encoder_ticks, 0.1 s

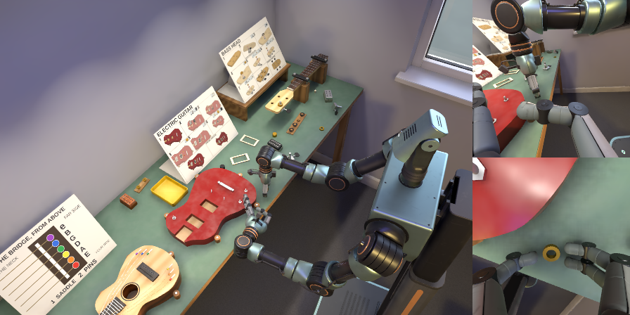R joints 37 -9 61 -7 -98 75, 602 -158 5, 0 0 -100, 34 -94 0, 36, tips 0 -27 129, 12 26 131, -12 26 131. L joints 20 -1 73 79 -90 -10, 527 2 111, 1 -98 -18, -98 3 -20, 56, tips 0 -28 107, 12 -102 130, -12 -100 131. Torso joints 712. Base. Camera 143 877 1497, 34 -58 -74, -89 -45 -6
2468,1943,2741,1963,932,2896,36,0,-27,129,12,26,131,-12,26,131,2272,2040,2878,2949,1025,1940,56,0,-28,107,12,-102,130,-12,-100,131,712,0,0,2048

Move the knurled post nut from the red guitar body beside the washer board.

2466,1944,2731,1965,945,2897,36,0,-28,129,12,26,131,-12,26,131,2272,2040,2877,2949,1025,1939,56,0,-28,107,12,-102,130,-12,-100,131,712,0,0,2048
